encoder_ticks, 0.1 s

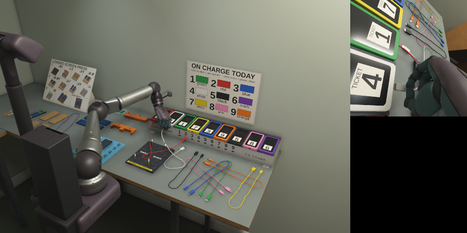R joints -33 79 -88 54 45 101 83, 623 -26 888, -13 9 -99, -36 -93 -4, 0, tips 14 41 107, 19 52 109, 7 45 62, -10 44 56, -22 42 51. Torso joints 595. Base. Camera -621 -797 1802, 76 42 -49, 49 -87 0
1670,2950,1052,2661,2558,3193,2988,0,14,41,107,19,52,109,7,45,62,-10,44,56,-22,42,51,595,0,0,2048

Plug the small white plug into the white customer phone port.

1681,2951,1055,2642,2560,3199,2994,0,21,63,91,24,31,91,7,45,62,-10,44,55,-22,42,51,595,0,0,2048
